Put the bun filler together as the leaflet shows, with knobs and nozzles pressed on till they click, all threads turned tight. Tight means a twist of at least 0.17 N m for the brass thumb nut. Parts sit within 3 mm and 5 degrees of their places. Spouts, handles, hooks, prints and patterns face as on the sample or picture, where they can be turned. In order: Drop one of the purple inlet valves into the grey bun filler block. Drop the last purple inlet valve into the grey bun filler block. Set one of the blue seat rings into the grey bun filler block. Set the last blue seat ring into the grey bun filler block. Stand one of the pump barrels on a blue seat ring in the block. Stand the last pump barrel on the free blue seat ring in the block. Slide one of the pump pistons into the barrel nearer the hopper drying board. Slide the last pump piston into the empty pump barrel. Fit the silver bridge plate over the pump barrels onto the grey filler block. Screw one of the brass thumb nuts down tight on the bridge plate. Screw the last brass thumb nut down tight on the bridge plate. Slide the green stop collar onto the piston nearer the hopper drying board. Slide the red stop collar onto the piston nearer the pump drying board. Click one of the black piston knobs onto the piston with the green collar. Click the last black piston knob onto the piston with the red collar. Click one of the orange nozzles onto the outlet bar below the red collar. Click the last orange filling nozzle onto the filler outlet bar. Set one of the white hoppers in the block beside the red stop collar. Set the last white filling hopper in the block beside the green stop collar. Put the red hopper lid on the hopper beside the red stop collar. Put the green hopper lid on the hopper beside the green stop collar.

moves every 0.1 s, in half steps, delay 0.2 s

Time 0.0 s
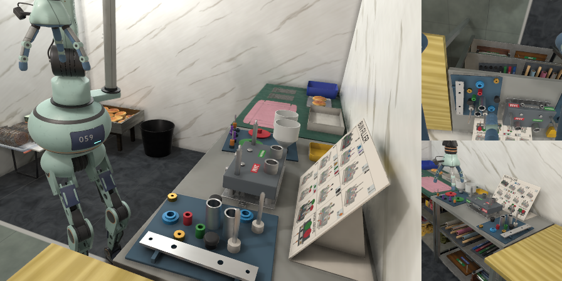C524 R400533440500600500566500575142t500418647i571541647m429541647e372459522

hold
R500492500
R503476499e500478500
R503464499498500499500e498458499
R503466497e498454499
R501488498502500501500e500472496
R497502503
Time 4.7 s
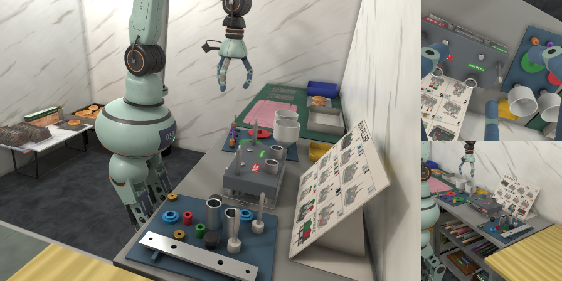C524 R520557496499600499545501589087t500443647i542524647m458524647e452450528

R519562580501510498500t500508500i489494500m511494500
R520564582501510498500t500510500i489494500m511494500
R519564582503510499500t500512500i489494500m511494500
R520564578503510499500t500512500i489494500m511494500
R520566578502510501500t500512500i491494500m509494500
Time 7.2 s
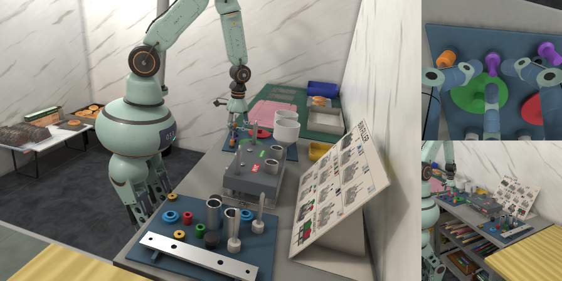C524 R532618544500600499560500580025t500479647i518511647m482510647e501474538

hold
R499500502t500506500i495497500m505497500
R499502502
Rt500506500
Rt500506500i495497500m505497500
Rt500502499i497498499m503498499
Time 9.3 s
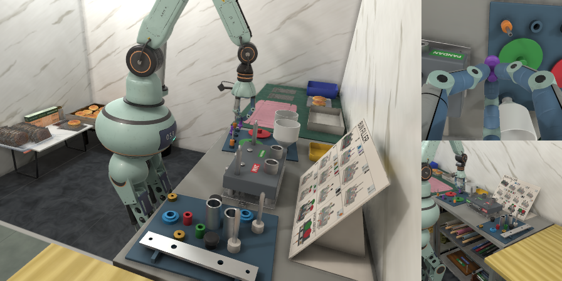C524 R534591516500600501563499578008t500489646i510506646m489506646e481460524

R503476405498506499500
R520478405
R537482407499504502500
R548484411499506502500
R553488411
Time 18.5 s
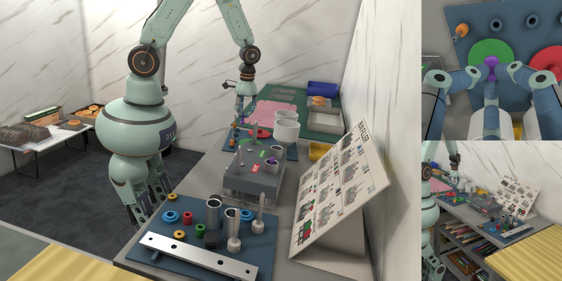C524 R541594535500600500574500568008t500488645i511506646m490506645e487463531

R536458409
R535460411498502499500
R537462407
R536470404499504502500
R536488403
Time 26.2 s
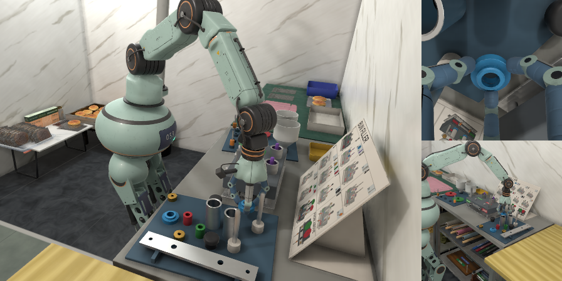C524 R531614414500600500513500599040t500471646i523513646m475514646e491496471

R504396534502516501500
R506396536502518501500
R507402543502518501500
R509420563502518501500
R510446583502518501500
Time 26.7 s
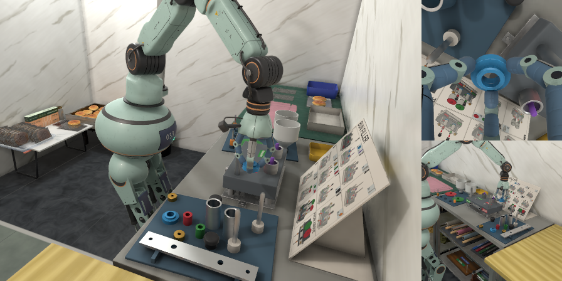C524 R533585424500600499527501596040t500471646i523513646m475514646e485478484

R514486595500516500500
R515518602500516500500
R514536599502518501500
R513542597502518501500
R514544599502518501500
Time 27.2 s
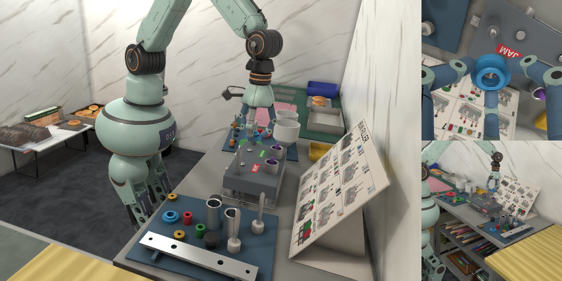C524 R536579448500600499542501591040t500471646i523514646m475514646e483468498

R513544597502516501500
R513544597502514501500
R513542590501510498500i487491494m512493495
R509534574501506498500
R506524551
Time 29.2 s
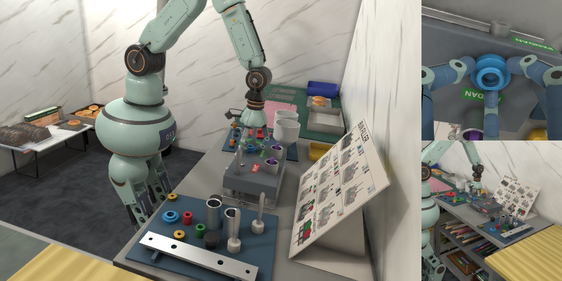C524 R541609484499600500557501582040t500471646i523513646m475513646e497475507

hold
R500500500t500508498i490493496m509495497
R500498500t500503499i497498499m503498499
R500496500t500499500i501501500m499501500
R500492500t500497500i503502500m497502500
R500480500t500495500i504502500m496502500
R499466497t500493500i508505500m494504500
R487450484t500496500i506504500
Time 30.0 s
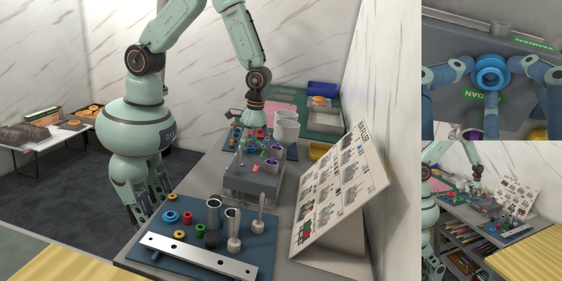C524 R541607484499600500557501582045t500468646i525515647m473515646e496474507

R472440466502496501500
R456442445502492501500m499501500
R445450430500488500500
R439460424499486502500
R436470421499484502500
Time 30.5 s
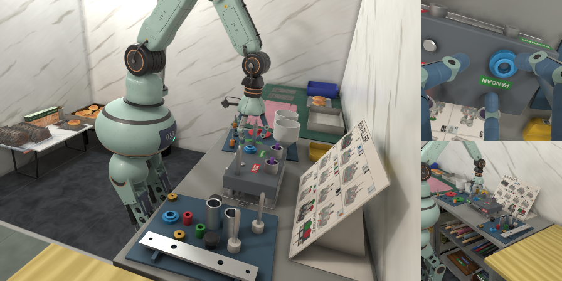C524 R534593475500600500554500584057t500463646i532519647m468518646e484465506

R435480418500482500500
R433488417500482500500
R432492415497482501500
R435496418497482501500
R433496417499480502500
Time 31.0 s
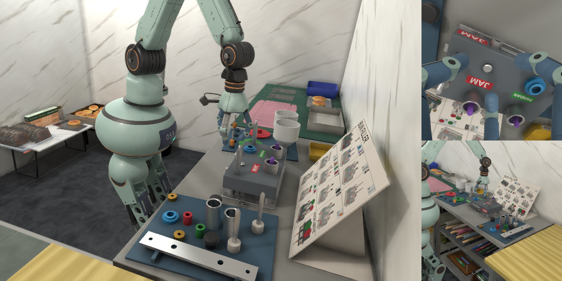C524 R516587453500600501540499592058t500463646i532519647m468518646e474463499

R433500417499480502500
R435510418498482499500
R436520419498482499500
R441540424499482502500
R446558433499482502500
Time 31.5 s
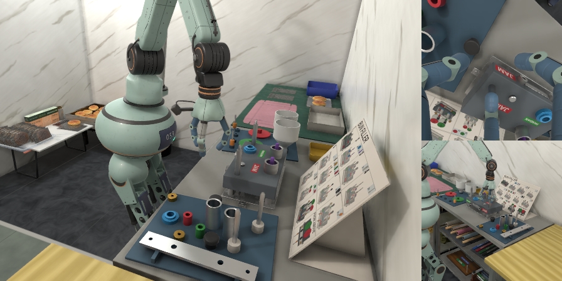C524 R497588431500600500522500597058t500463646i532519647m468518646e468467487

R453572442498482499500
R459582450498484499500
R465586457497488501500
R467584458497490501500
R474564467
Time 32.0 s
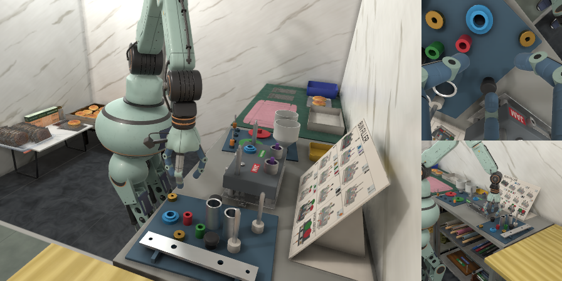C524 R484606414500600501506499600058t500463646i532519647m468518646e467481468

R482546478
R491524490
hold
hold
hold
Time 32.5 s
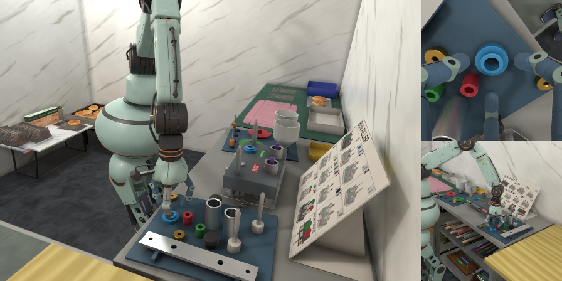C524 R478619407500600500503500600058t500463646i532519647m468518646e466489461

R500518500
R500534500
R500536500
R497530501
R498516499
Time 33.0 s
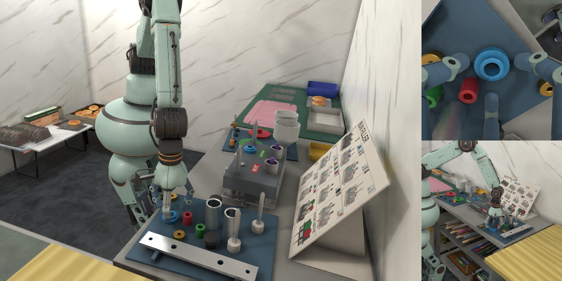C524 R478624407500600500503500600058t500463646i532519647m468518646e467493459

R500504500501500498500
hold
R500500500500500500500
hold
hold
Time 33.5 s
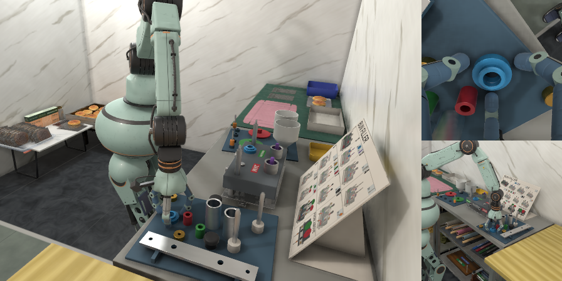C524 R478627407500600500503500600058t500463646i532519647m468518646e467494458

Rt500504500i496497500m504498500
R500502500
Rt500504500i496497500
Rt500504500i496498500m504498500
Rt500504500i496498500m504498500
Rt500504500i496498500
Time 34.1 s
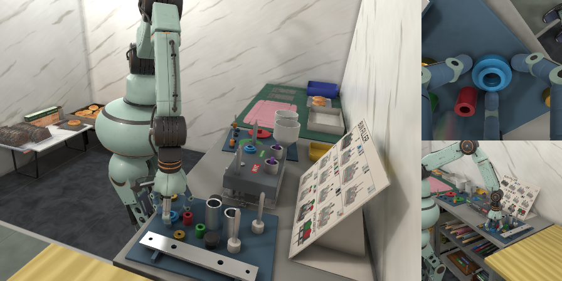C524 R478627407500600500503500600049t500468646i528516647m472516646e467495458

Rt500501499i497499499
R500498500t500505498i492496497m507496497
R500488500t500509497i487493495m512493495
R501476503t500510497i487492495m514492495
R506458507i488493495m513493495
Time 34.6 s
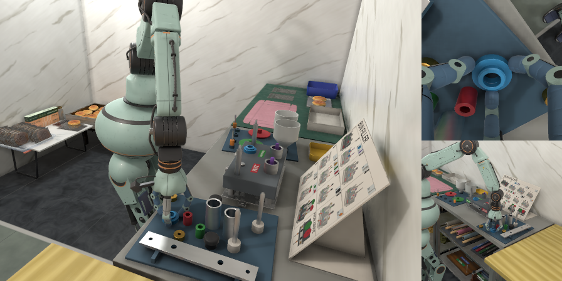C524 R478627407500600500503500600043t500471646i525515646m474515646e467494458

R514440514500502500500
R527426525500506500500
R536420535502512501500
R543418539502520501500
R546420543500524500500
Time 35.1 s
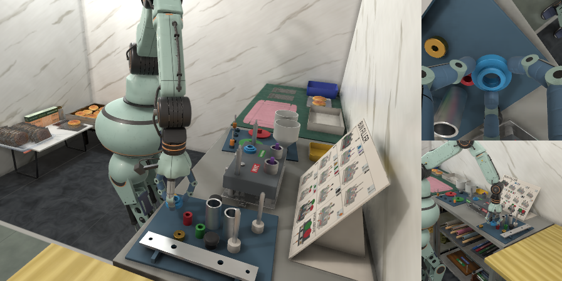C524 R482611411500600499506501600041t500471646i524514646m474514646e467482468

R549424546500526500500
R551428547502528501500
R554430550503528499500
R556432551503528499500
R556434551502526501500
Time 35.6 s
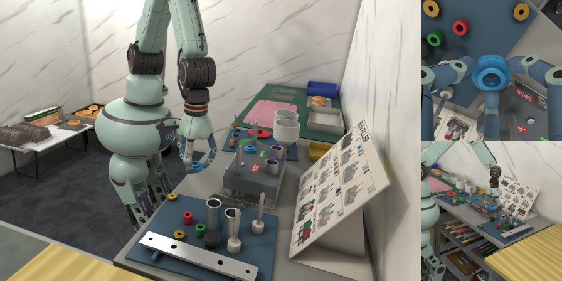C524 R496590424500600499530501595041t500471646i524514646m474514646e469469485

R558434551500526500500
R559438554501528498500
R562448557503528499500
R564480558502528501500
R564514558500528500500
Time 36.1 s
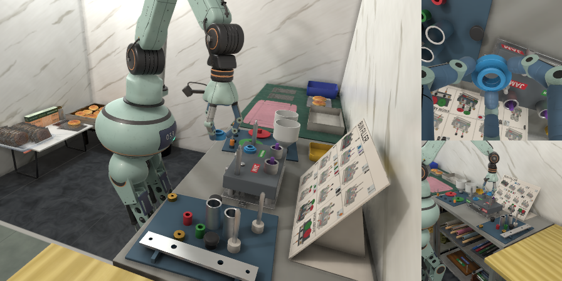C524 R512572439500600500554500584041t500471646i524514646m474514646e470461499

R554550550501526498500
R543576539503524499500
R535588532502520501500
R528584528500514500500
R521566523501508498500
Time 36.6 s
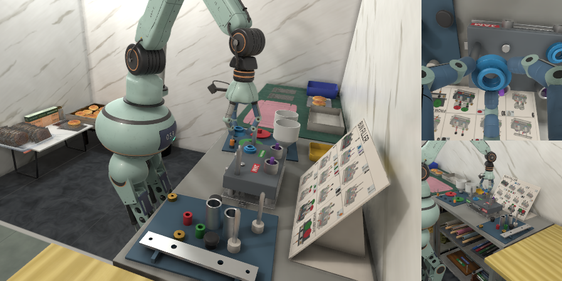C524 R527583452499600500573500568041t500471646i524514646m474514646e480466499

R515544516
R506524507
hold
R500500500
hold
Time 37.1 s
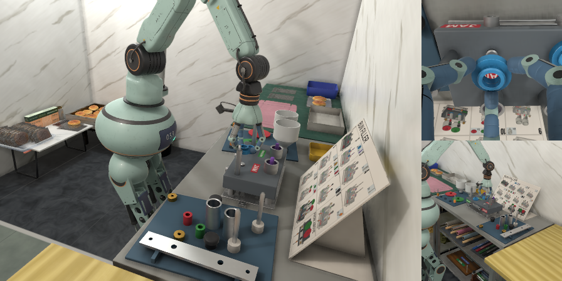C524 R531596457500600501576500564041t500471646i524514646m474514646e486471496

R500502500
R500516500
R499530502497500501500
R501540503
R502540501
R500532500
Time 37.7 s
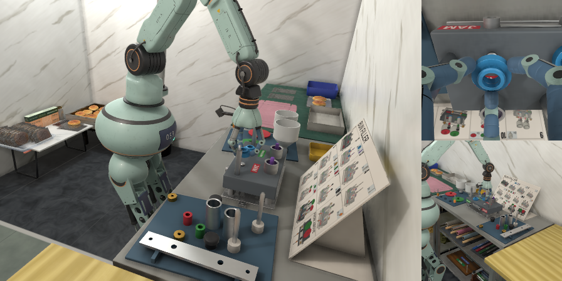C524 R531601457499600500576501564041t500471646i524514646m474514646e489474495

R500522500
R500518500
R500514500
R500508500
hold
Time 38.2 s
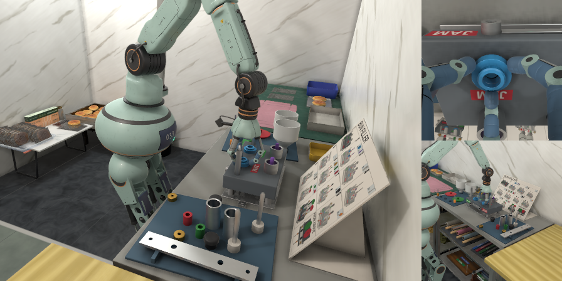C524 R531608457499600500576501565041t500471646i524514646m474514646e492477493

hold
Rt500507498i492494497m509495497
R500498500t500502499i497498499m503498499
R500496500t500499500i501501500m499501500
R500492500t500497500i502502500m497502500
R500480500t500495500i504503500m496503500
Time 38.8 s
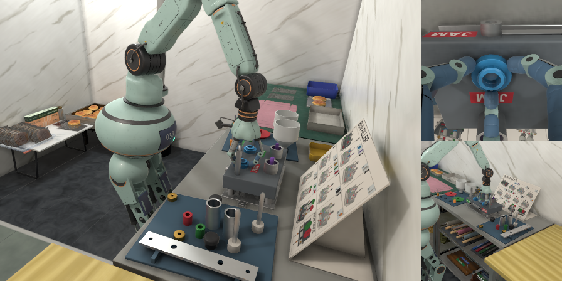C524 R531608457499600499576501565043t500470646i525514646m474515646e492477493

R500468500t500498500i502502500m499501500
R500446500t500498500i503502500m498501500
R500424500t500499500i502501500
R500408500
R498402495t500499500
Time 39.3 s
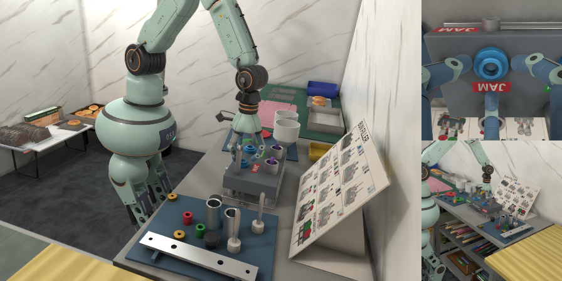C524 R531599457500600499576501565051t500467646i529517646m471517646e486471497

R489408477502496501500m499501501
R482428457502492501500t500499501
R472470432500484500500i501500500
R464516418499478502500
R464542414499476502500
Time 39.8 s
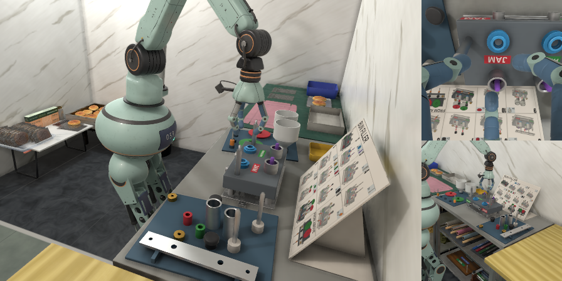C524 R528576450500600500573500568054t500465646i530517646m469518647e477464500

R464550414500474500500
R463552416500474500500
R464552420500476500500
R462554418498476499500
R464554418498476499500
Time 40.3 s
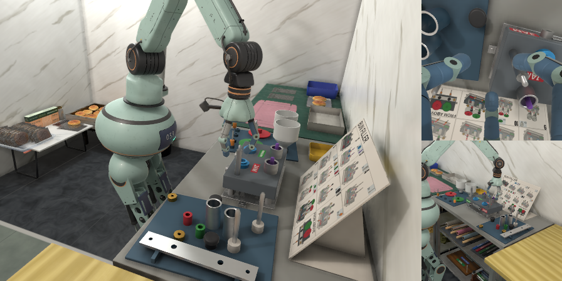C524 R518587427499600501555500583055t500465647i531517646m469518647e479475483

R467552424498478499500
R468554431498482499500
R477548449497490501500
R488538470497496501500
R496522488
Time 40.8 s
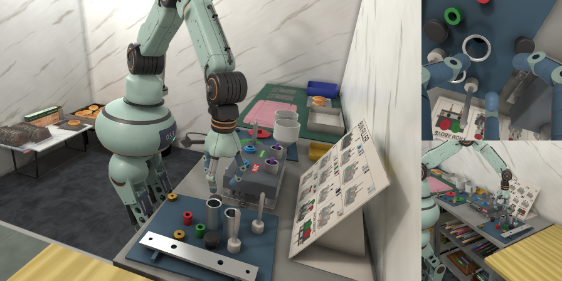C524 R509602406500600501538499593055t500465647i531517646m469518647e478489468

hold
hold
hold
R500514500
R500528500
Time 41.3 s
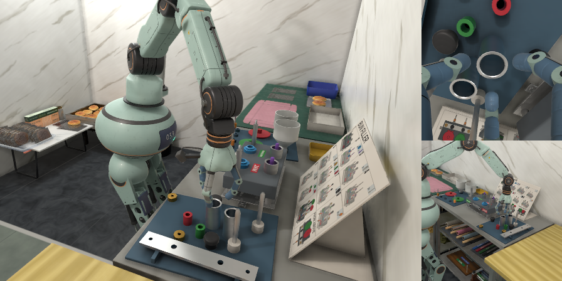C524 R508606404499600500537501593055t500465647i531517646m469518647e478491466

R500536500501500498500
R499536502
R497530501
R500524500
R500514500
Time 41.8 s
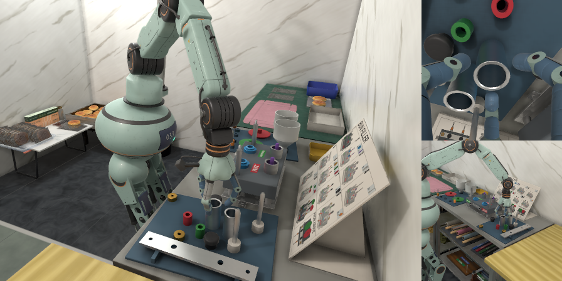C524 R508614404500600500537500593055t500465647i531517646m469518647e479495463

hold
hold
hold
Rt500506500i491495501m505497500
R500502500
Rt500506500i496498500m505497500
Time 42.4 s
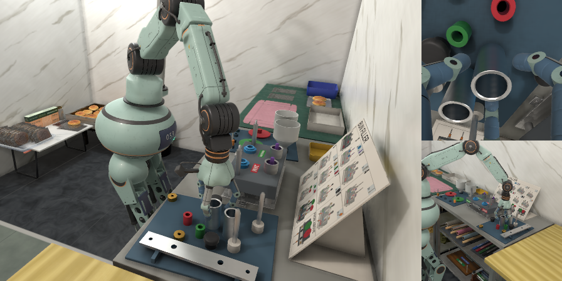C524 R507616404500600500537500593053t500466647i530517646m470517647e480496463

Rt500506500i496498500m505497500
Rt500502499i497499499m502499499
Rt500504498i492496498m505497498
Rt500507497i489493496m509495496
Rt500508497i489493495m510494496
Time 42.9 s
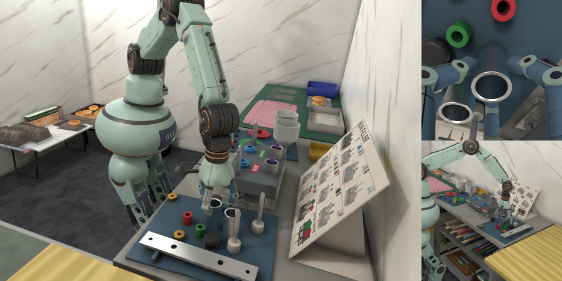C524 R507617404500600500537500593039t500472646i523513647m475514646e480496463

hold
R500498500
R500488500t500508498i490494496
R502472501m510495496
R505452510t500508497
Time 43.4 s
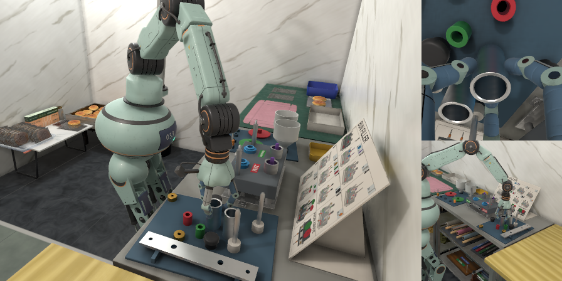C524 R507616404500600500537500593036t500473646i521512646m476513646e480496463

R510436525500502500500t500509497i489494495m511494496
R518424543500504500500t500510496i488493494m512493495
R523418558500506500500i487492494m513493495
R519420569502510501500
R516426577502512501500
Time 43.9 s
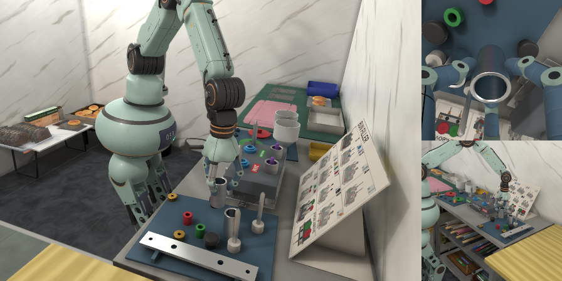C524 R511598412500600499540500592036t500474646i521512646m476513646e478482474

R506442586502512501500
R499452596502510501500
R496462601502510501500
R503472601502512501500
R521476598502512501500
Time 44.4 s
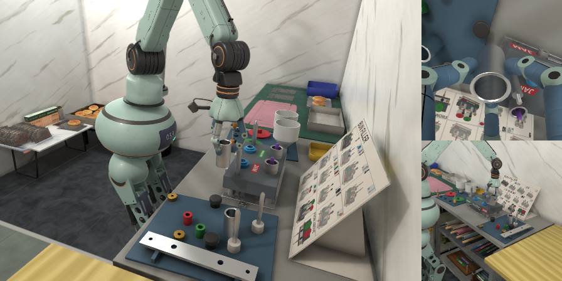C524 R513582440500600499550500587036t500474646i521512646m476513646e474466493

R543474591502512501500
R562478579502510501500
R573486572502510501500
R576498575502512501500m512492495
R571514580501512498500
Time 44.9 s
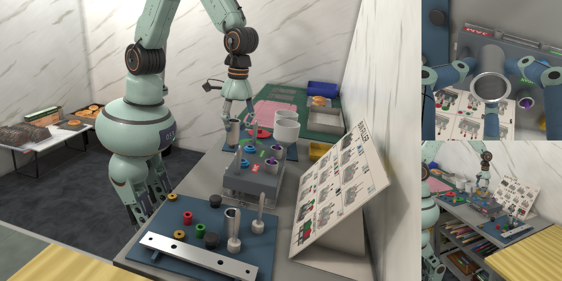C524 R525577461499600499558501581036t500474646i521512646m476513646e474461506

R558530579501508498500
R544540576503506499500
R531536561
R518528543
R509516522
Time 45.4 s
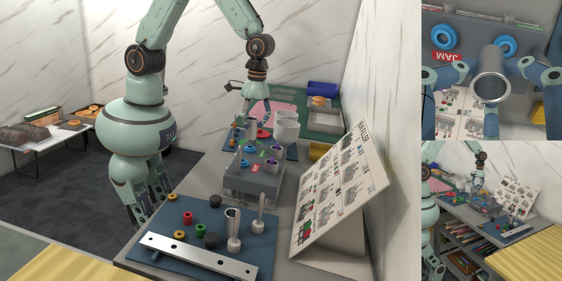C524 R540584481499600500564500577036t500473646i521512646m476513646e483464511

hold
hold
hold
hold
R499516502
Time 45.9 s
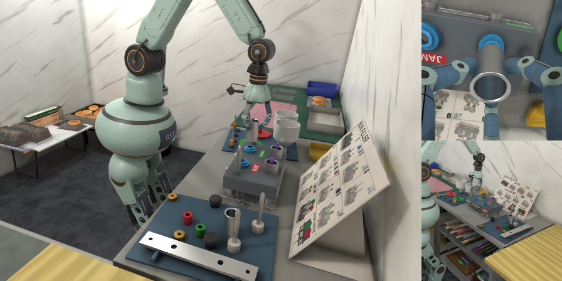C524 R541586484500600500564500577036t500473646i521512646m476513646e485464512

R501532503499500502500
R501534503
R500528500
R497522501
R500518500
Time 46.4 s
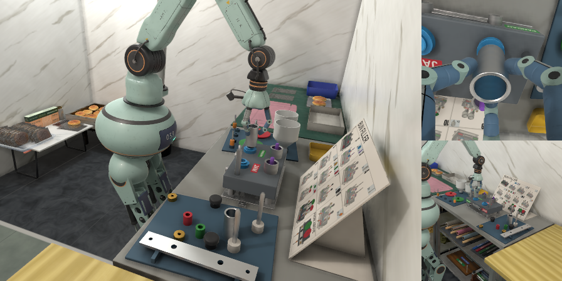C524 R541593484499600500564501577036t500473646i521512646m476513646e488467510

R500510500
hold
hold
R500498500t500505498i493495497m506496498
Rt500501500i499500500m501500500
R500496500t500498500i502501500m498501500
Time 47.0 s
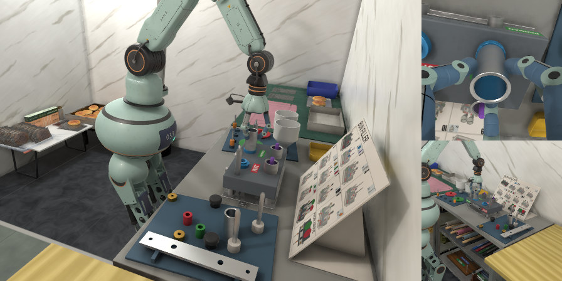C524 R541595484499600500564501577036t500473646i521512646m476513646e490468510

R500490500t500496500i504502500m497502500
R500478500t500492500i509505500m494504500
R501466498t500493500m494504500
R498444489t500496500m497503500
R493428472m499501500
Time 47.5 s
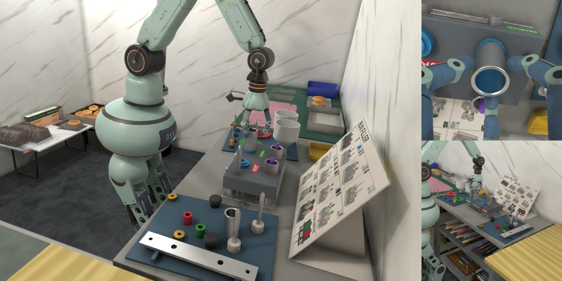C524 R541591484499600500564501577051t500466646i528516647m470517646e487466511

R487430444500502500500
R480440416
R478460400499504502500
R476480397500504500500
R476496397500504500500
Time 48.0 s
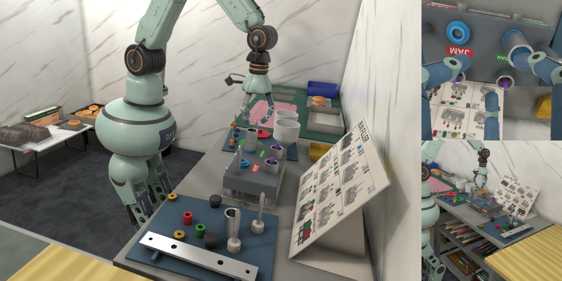C524 R537574467499600500565500576055t500465646i531518647m469518646e479462508

R475508395500504500500
R475516395497504501500
R475520397497504501500
R475522397498504499500
R475526395498506499500
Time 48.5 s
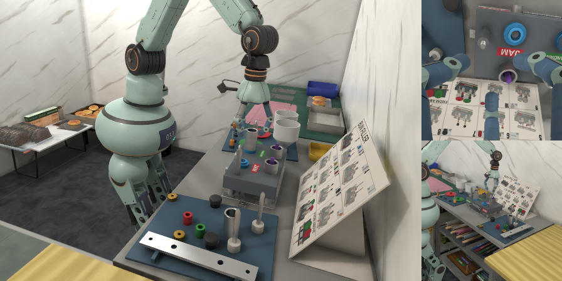C524 R530576438499600501568500573055t500465646i531518647m469518646e480469493

R478536400
R478546404498504499500
R479560409498504499500
R481568418498504499500
R482576427498504499500
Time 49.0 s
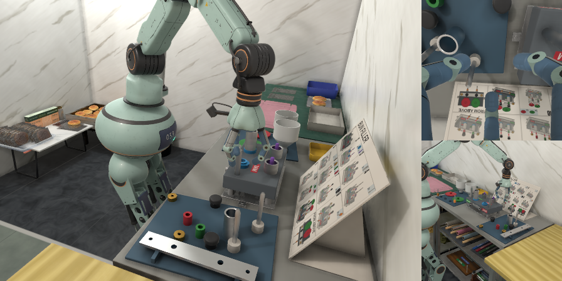C524 R523587411499600501571500570055t500465646i531518647m469518646e482484475

R486578435498504499500
R489566449
R494546466
R497522484
hold
